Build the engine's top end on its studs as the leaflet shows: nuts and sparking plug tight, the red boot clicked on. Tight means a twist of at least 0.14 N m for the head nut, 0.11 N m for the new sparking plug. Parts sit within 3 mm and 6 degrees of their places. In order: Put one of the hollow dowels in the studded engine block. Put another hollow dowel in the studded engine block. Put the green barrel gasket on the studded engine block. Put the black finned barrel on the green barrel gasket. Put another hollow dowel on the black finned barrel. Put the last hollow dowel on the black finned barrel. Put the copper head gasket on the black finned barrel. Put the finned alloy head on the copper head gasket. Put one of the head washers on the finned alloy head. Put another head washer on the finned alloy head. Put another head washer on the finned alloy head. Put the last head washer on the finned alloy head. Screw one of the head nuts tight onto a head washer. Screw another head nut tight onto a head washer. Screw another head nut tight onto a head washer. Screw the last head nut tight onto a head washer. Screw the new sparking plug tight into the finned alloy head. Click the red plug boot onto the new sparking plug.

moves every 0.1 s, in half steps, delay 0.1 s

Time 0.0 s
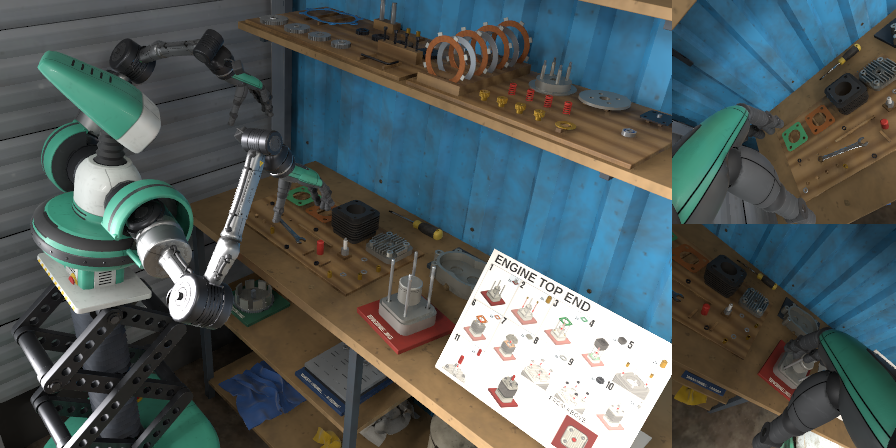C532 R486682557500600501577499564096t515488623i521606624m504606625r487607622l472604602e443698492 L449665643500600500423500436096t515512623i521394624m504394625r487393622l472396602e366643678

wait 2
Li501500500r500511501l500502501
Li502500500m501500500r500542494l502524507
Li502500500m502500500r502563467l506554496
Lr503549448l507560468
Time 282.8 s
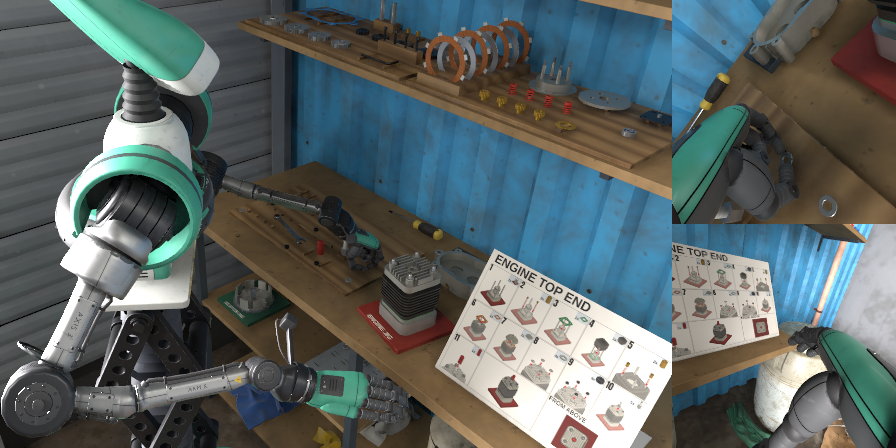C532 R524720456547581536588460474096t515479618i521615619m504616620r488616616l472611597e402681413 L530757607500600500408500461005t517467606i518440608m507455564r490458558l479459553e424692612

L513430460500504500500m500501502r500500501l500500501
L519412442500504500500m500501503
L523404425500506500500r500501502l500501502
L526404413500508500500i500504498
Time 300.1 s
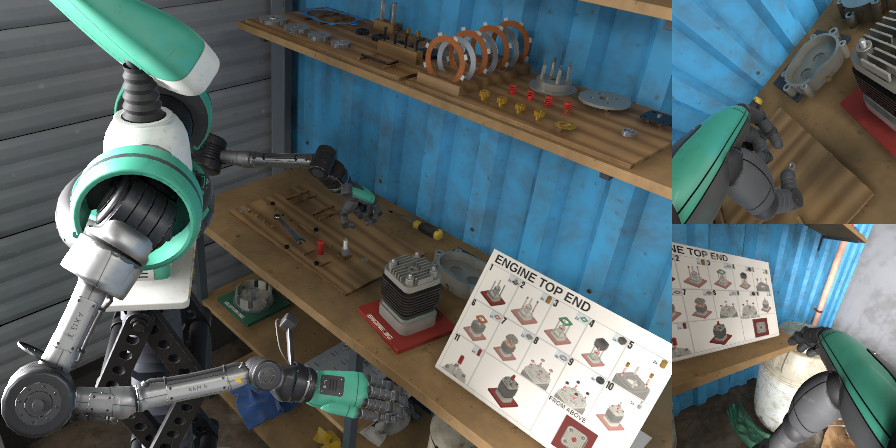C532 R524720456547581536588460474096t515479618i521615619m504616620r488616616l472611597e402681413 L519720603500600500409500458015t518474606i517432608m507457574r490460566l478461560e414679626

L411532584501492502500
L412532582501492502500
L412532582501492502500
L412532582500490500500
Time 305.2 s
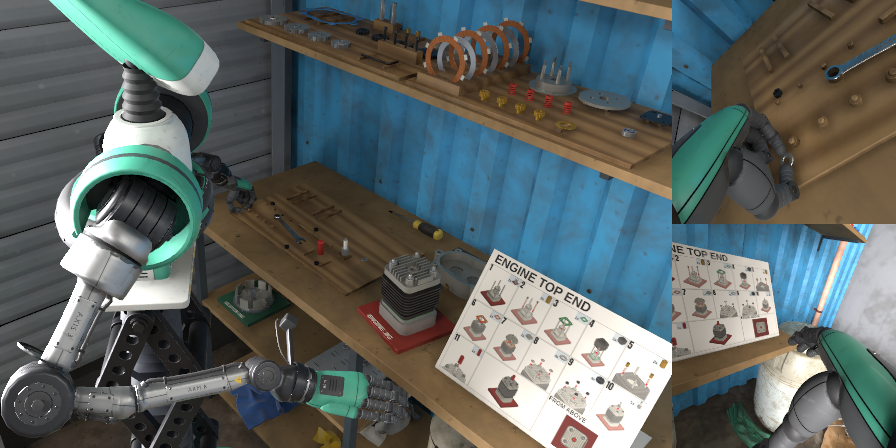C532 R524720456547581536588460474096t515479618i521615619m504616620r488616616l472611597e402681413 L436760684500600500426500432004t518468607i518441607m507457572r490460564l479461558e371678608

Lt500496498i501505499m500500497r500500497
Lm500500497r500500497l500500498
Lm500500497r500500497l500500498
hold
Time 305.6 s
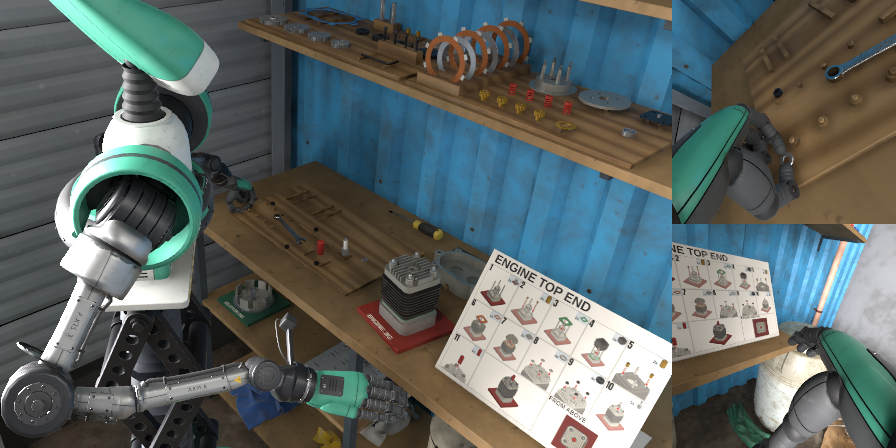C532 R524720456547581536588460474096t515479618i521615619m504616620r488616616l472611597e402681413 L436760684500600500426500432004t518467607i519441608m507457569r490460561l479460556e371678608

L500500500m500500497r500499498l500499498
L500498500
L500492500
L500484500m500499499r500499499l500500499
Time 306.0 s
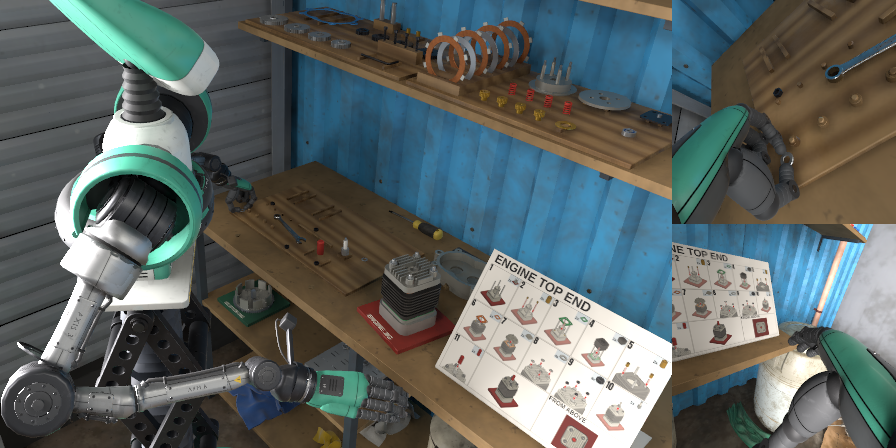C532 R524720456547581536588460474096t515479618i521615619m504616620r488616616l472611597e402681413 L436760684500600500426500432004t518467607i519441608m507456565r490459559l478459553e371678608

L502480499
L505480493
L516478481500502500500
L530472467500506500500
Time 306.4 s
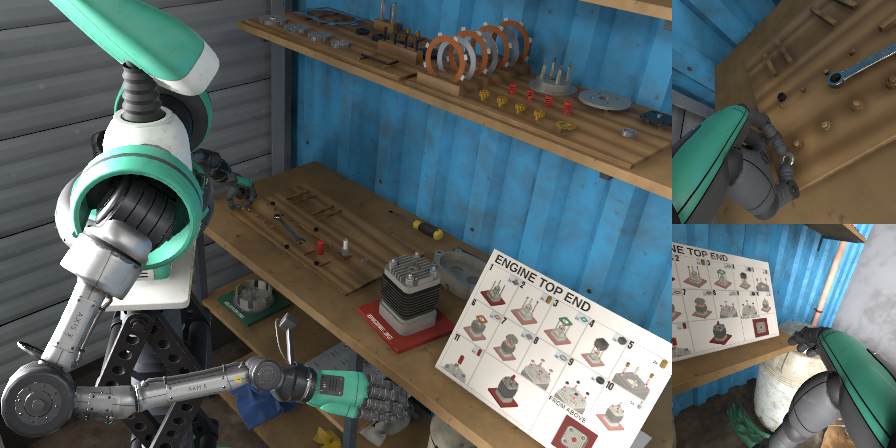C532 R524720456547581536588460474096t515479618i521615619m504616620r488616616l472611597e402681413 L436757683500600500426500432004t518467607i519441608m507456564r490458558l478459553e370677607

L547464450500508500500
L563460428498512501500
L574460414498514501500
L580462409500514500500
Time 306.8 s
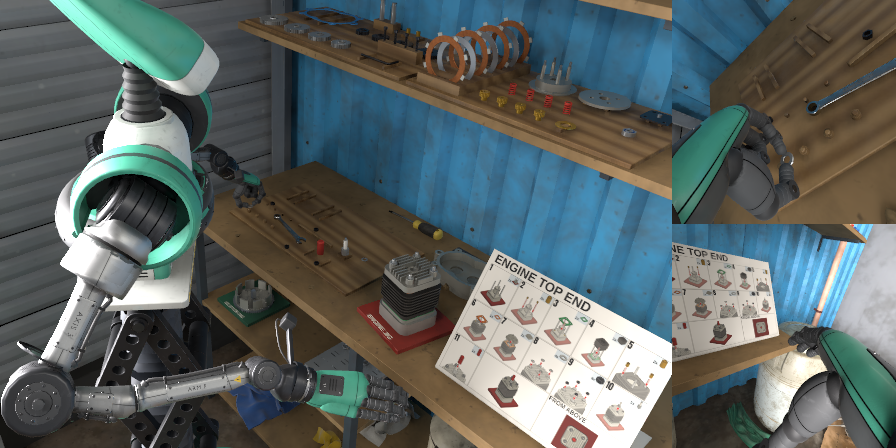C532 R524720456547581536588460474096t515479618i521615619m504616620r488616616l472611597e402681413 L445750673500600500423500437004t518467607i519441608m507456564r490458558l478459553e367677604

L581462407500514500500
L583462406500516500500
L583462406499516498500
L581462407497514500500
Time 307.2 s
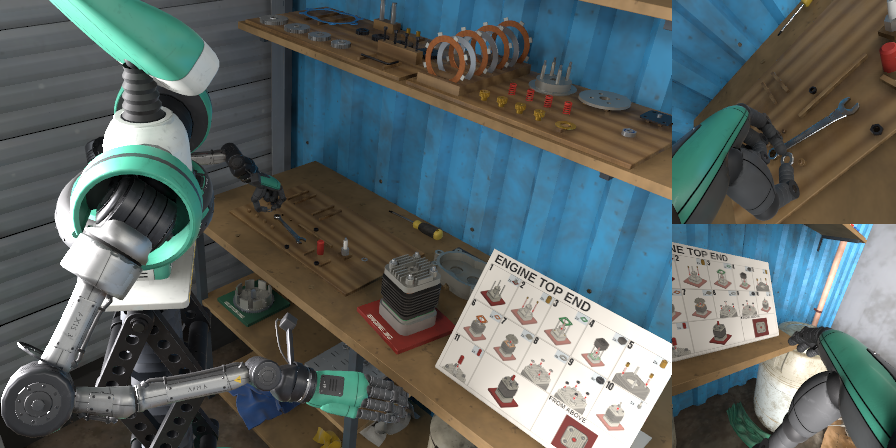C532 R524720456547581536588460474096t515479618i521615619m504616620r488616616l472611597e402681413 L462742653499600501416500445004t518467607i519441608m507456564r490458558l478459553e368680601

L581462407498514501500
L583462406500516500500
L583462406499516498500
L581460407499516498500
